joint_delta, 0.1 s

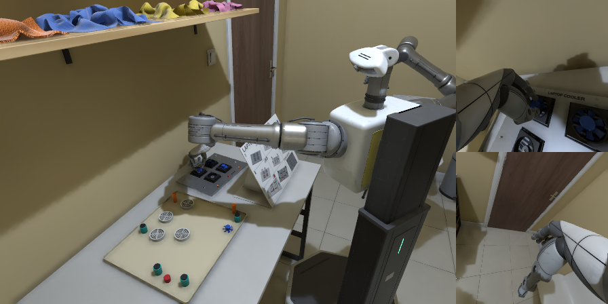R joints -14 85 52 127 91 -91 31, 427 -522 362, 0 0 -100, 100 0 0, 104, tips 9 -10 133, 25 112 135, 7 113 135, -11 113 131. L joints 72 71 -85 87 -121 83 -68, 627 467 50, 0 0 -100, -27 -96 0, 12, tips 16 -36 134, 26 -65 135, 6 -64 135, -11 -45 62. Torso joints 660. Base. Camera -539 856 819, 78 -38 -49, -46 -89 -5

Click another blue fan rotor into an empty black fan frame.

L500500500500500500500488t501490497i499505499m500504498r499498498 B500500500
